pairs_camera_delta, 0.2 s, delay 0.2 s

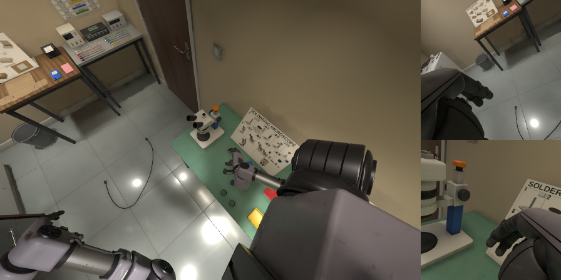R 114 107 912, -34 5 94, 36 -92 18, 67, tips 15 6 125, 24 90 125, 5 87 125, -14 87 122, -36 85 110. L -482 292 494, 0 41 91, 84 49 -22, 96, tips 15 12 123, 26 -105 124, 5 -106 125, -16 -106 122, -40 -102 103. Base. Head -57 66. Camera 1057, 0 -41 -91

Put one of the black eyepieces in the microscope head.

R: position x=+24 y=+96 z=+10 rotation rx=-10.5 ry=+9.3 rz=-14.0 grip=-16 thumb thumb_x=+0 thumb_y=+8 thumb_z=+0 index index_x=-1 index_y=-10 index_z=+0 middle middle_x=+0 middle_y=-7 middle_z=+0 ring ring_x=+0 ring_y=-7 ring_z=+0 little little_x=+1 little_y=-5 little_z=-1 | L: position x=+0 y=+0 z=+0 | base forward=+0 left=+0 turn_left=+0.0
